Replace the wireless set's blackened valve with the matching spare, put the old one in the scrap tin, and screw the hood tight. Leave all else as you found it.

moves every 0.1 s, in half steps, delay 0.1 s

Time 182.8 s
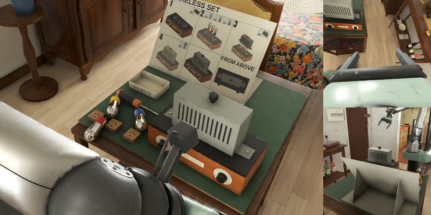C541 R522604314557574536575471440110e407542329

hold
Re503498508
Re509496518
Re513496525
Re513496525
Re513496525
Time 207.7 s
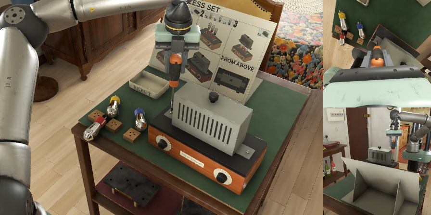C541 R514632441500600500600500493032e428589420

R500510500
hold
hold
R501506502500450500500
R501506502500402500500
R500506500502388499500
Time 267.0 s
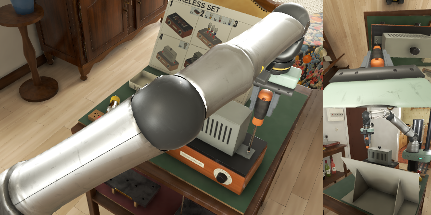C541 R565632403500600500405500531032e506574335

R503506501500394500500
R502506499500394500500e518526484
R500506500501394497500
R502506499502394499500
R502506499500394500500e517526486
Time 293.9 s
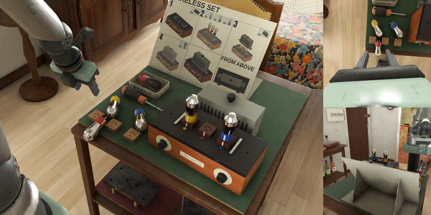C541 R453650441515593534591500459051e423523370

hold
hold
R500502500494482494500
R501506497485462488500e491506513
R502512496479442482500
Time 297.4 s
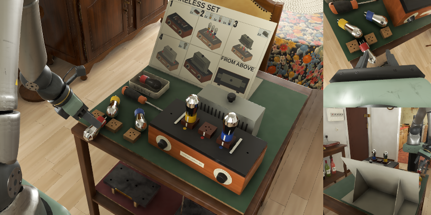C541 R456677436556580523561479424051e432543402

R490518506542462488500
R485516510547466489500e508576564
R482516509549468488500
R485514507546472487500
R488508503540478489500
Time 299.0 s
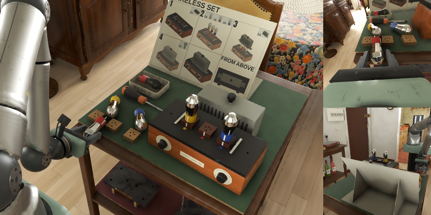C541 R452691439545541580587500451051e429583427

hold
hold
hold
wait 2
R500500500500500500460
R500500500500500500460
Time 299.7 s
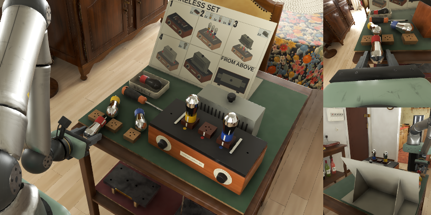C541 R453691439545540580587500451049e429584427

R500500500500500500460
R500500500500500500490
R500488500500500500490
R500466500498500501490
R500452500490504504500
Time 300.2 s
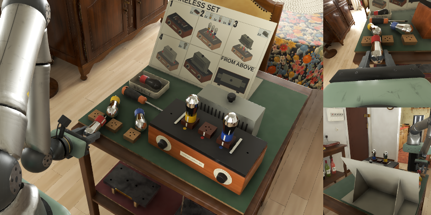C541 R453689439545541580587500451039e429583427

R503448498477510505500
R508450495464518506500
R512456492454524510500
R509462492452526510500
R508464495453526508500
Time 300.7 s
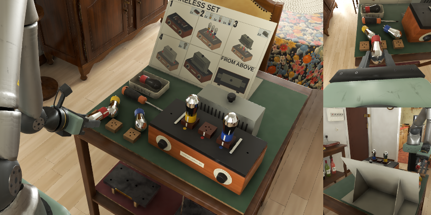C541 R455675438553567552578487439039e431546405

R507466496458528508500
R512464497463528509500e509458451
R518462495466530510500e546472464
R535454487473536517500e566472458
R549442480486544526500
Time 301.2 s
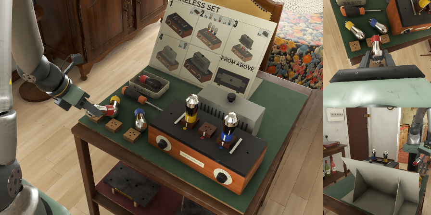C541 R460664436553584511561472426039e437534390

R565436475499550532500
R573438473510550534500
R576440470516550533500
R578444469518552531500
R580452470519554530500
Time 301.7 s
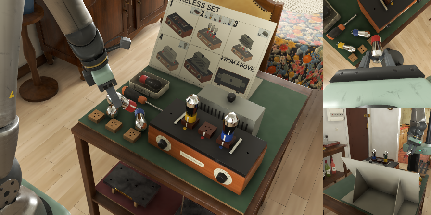C541 R479647428526597501524494403039e451524368

R584462468520554528500
R587472466523556525500
R589482465526556526500
R592488462526556526500
R593490464524556527500
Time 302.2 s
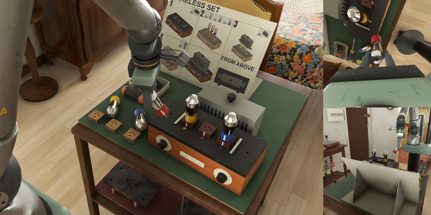C541 R501640420506599514476514404039e457522357

R591492468524554530500
R591496475522554534500
R583502489519550533500
R570506510514542529500
R558512524513538527500
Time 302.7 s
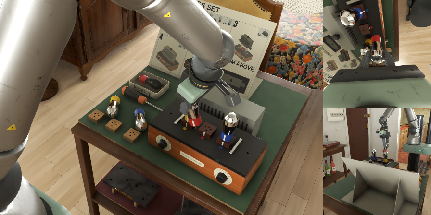C541 R527639415487592536425515435039e478530350

R553516535510536527500
R549516535509530525500
R540514534507526522500
R527510521505518516500
R511504510
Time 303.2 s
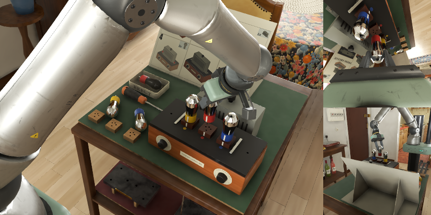C541 R539643423478586547409500458039e492540353

hold
hold
hold
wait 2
R499508498498498501500
R499518498
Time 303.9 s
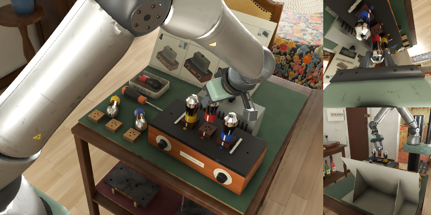C541 R539643423478585547409500459039e493541353

R499526498501498502500
R499526498
R500516500
hold
hold
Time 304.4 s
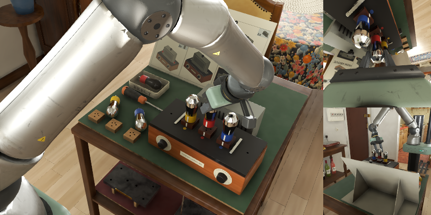C541 R539649423477585547410499457039e495543354

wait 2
R502500499
R502502499497498499500
R500506500
R499508503500500500500
R500510500
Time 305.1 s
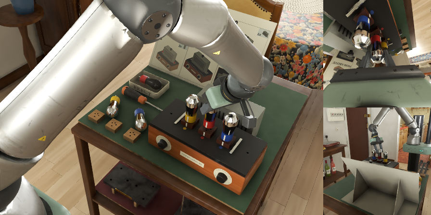C541 R539650423477586546410499457039e496544354

R502510499
hold
hold
hold
R500504500
R500508500
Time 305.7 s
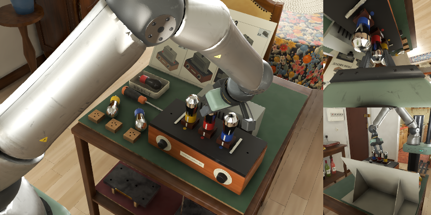C541 R539651423477585546410499457039e496544354

R500510500
R500512500
R500514500
R500518500
R500522500
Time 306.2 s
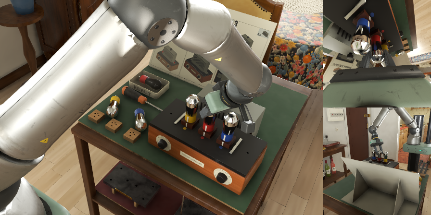C541 R539653423477585547410499457039e498545354

R500526500
hold
R502526499
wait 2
R502518499
R502510499
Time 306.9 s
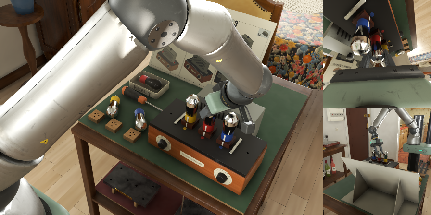C541 R539653423476585547410499457039e498546354

R502504499
R502500499
R502498499
R502496499
hold
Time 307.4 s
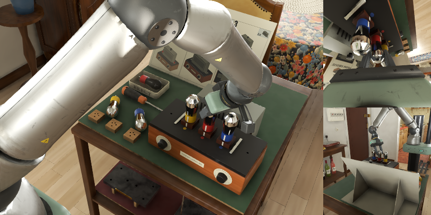C541 R539653423477585546410499457039e497545354

hold
R502498499500500500510
R502498499500500500506
R500500500
hold
hold
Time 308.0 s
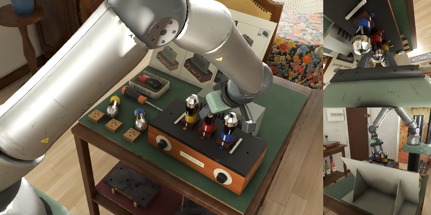C541 R540653423477585546410499457045e497545354

hold
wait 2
R499476498
R502450499498502501508
R513436509493516500500
R525442524487532501500
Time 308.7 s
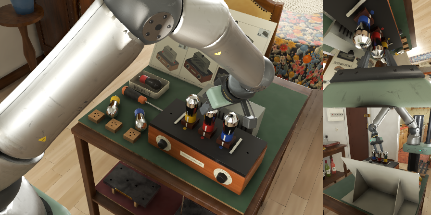C541 R540646423477586546409498459053e493541355

R535472544482548502500
R543508556479560501500
R546526561481568500500
R546526561483570496500
R545526559490568495500
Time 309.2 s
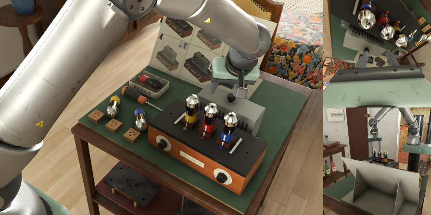C541 R551643437499593537401494512053e487544372

R542526559493566493500
R536520546496556493500
R525514536498540494500
R515508516500522496500
hold
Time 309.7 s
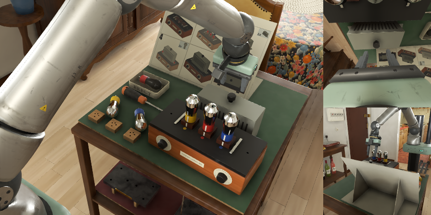C541 R560648449519594527419500558053e483551388

hold
R500500500500500500500
hold
hold
hold
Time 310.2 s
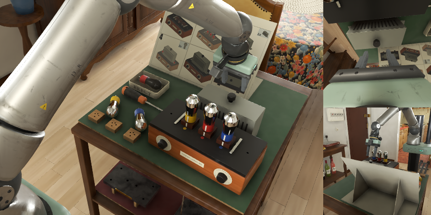C541 R560648450520594527420500559053e483551388

R500518500
R501536502
R501546502
R503548501
R503542501e510522512
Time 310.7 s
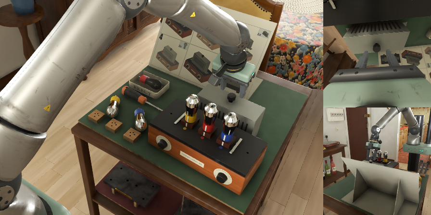C541 R561658450520594527420500559053e485555390

R502534503e508520512
R499518503e506510506
Re503504501
hold
hold
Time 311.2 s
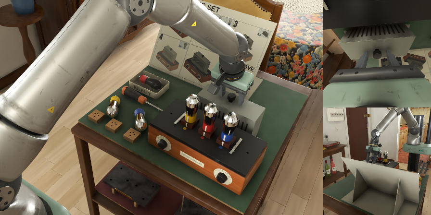C541 R561662450520594527420500559053e487558391

R500500500
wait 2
R500500500500498500460
R500500500500498500460
R500500500500500500460
R500500500500500500475
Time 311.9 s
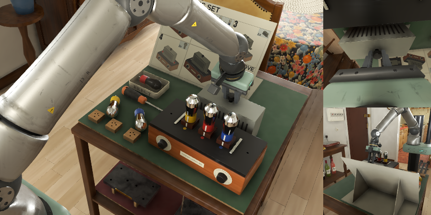C541 R561662450520594527419500559025e487558391

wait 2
R500486500
R500464500
R500440500
R499424498
R499412498
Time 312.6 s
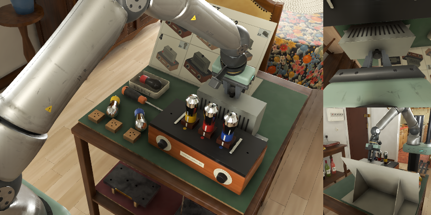C541 R561653450520594527419500559025e483552389

R498400497
R497392495
R497388495
R495392492
R490394485
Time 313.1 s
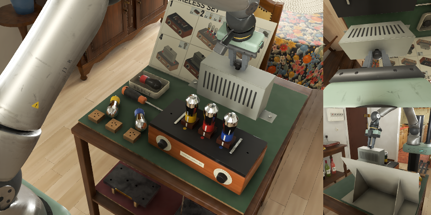C541 R560625449520594527419500559025e476542383

R477406467
R460428445501502502500
R447456427
R439480416500500500500
R441506422
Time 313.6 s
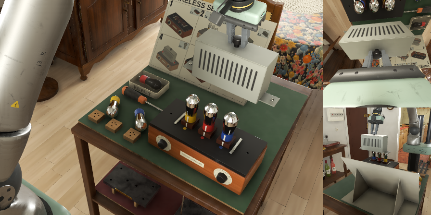C541 R550606435520594528420499559025e463528368

R453532437
R471554462
R486568483e504502510
R497574495
R500578500
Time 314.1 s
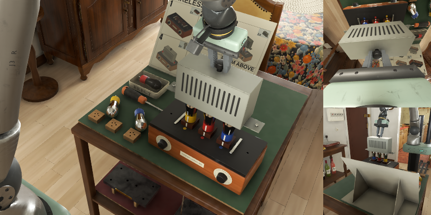C541 R541619423520594527419500559025e460526365

R499570498
R497558499
R500538500
R500516500
hold
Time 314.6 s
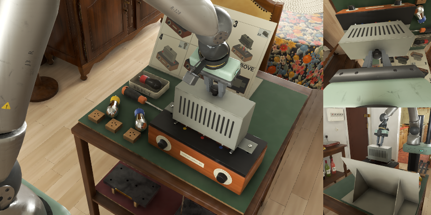C541 R541635423520594527419500559025e465529369

hold
hold
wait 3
R503504498
R507508496499500498500
R505508497
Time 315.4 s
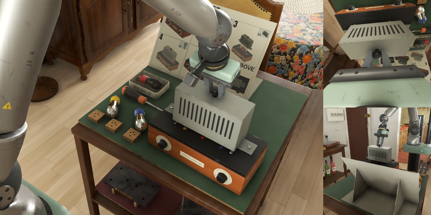C541 R542636423520594527419500559025e466529369

R501506497
R499506498
R500508500
R497504502
R493500504
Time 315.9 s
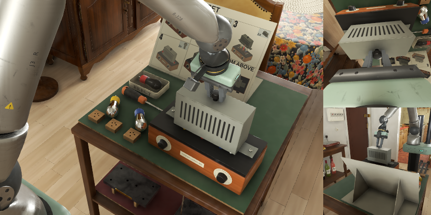C541 R542638422520594527419500559025e467530370

R492498505
R492498505
R493498504
R494498502
R497498499
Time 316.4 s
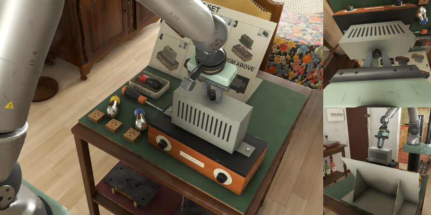C541 R540638424520594527419501559025e466530370

R501498497
R504498495
R506498494
R506498494
R506498494
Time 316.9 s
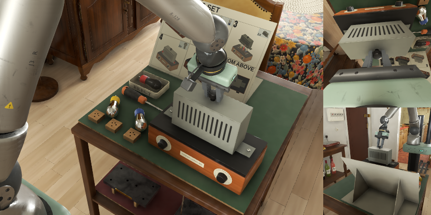C541 R540638423520594527419501559025e466530369

R502500499
R498500504
hold
R497500502
hold
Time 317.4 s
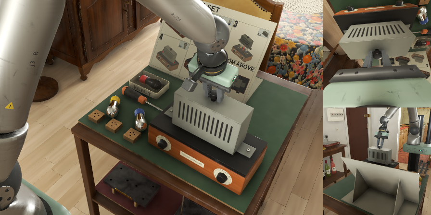C541 R541639423520594527419501559025e466530370

R500498500
hold
hold
hold
R500500500
R500504500
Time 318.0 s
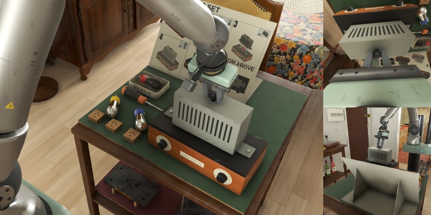C541 R541639423520594527419501559025e466530370

R499506498
R499504498
hold
hold
R500502500500500500527
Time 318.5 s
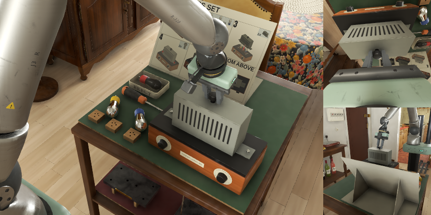C541 R541640423520594527419500559025e467530370

hold
hold
hold
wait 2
R499474498
R496450500499500498491
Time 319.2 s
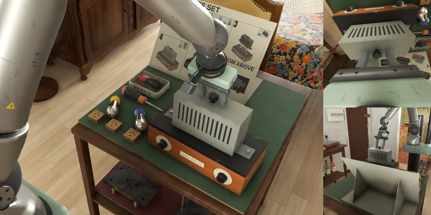C541 R541638423520594527419500559052e466529369

R481444515491490494500
R463458535484478489500
R450494551475470483500
R439528560469464482500
R436544567467460481500
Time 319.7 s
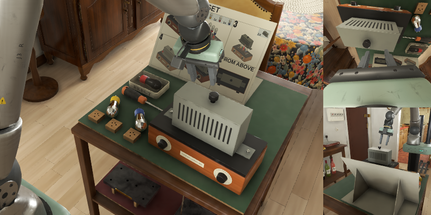C541 R531631431526595517411517542043e457527371

R436544567467460481500
R436542567466460484500
R436542567464462488500
R435544565462462489500e457548577
R435542565462462489500
